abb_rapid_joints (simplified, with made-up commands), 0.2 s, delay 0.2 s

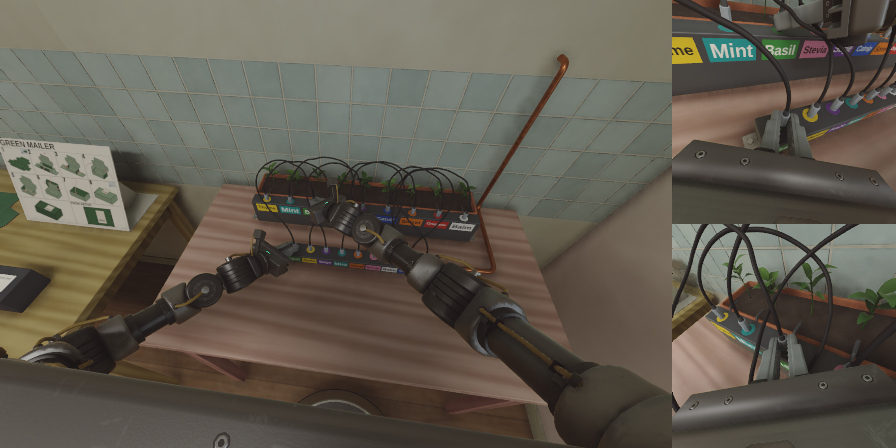R joints 45 -7 -60 51 -6 -23 39, 700 150 118, 69 56 -46, 63 -77 0, 11. L joints 13 38 -45 98 -3 -21 40, 560 201 54, 77 -44 -46, -50 -87 -1, 11. Torso joints 863. Base. Camera 127 10 732, 62 8 -78, 12 -99 0
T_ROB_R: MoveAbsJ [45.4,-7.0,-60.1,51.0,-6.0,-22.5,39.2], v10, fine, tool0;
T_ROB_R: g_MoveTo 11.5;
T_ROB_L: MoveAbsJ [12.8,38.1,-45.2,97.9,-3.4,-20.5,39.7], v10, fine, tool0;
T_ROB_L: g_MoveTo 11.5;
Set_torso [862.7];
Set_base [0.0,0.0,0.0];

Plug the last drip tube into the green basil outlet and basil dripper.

T_ROB_R: MoveAbsJ [45.1,-6.8,-60.1,51.5,-5.7,-22.2,39.1], v20, fine, tool0;
T_ROB_R: g_MoveTo 26.5;
T_ROB_L: MoveAbsJ [12.7,38.1,-45.9,98.1,-1.8,-20.5,39.2], v20, fine, tool0;
T_ROB_L: g_MoveTo 26.5;
Set_base [-0.1,0.0,0.0];
